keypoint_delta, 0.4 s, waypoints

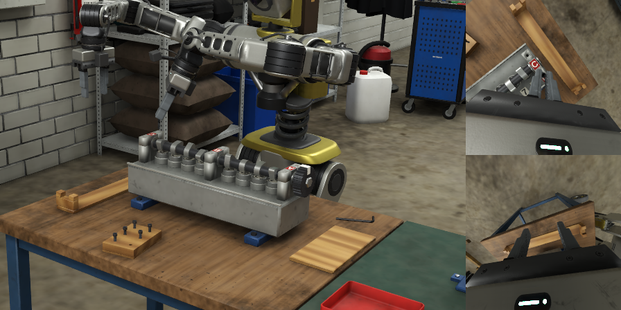R -365 512 2066, 0 100 0, 66 0 75, 54. L -166 522 1895, -44 90 -4, -10 0 99, 9. Base. Camera 738, 1 31 95, 100 -4 0

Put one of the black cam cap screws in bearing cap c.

L500512500501501491499501508 B500500500
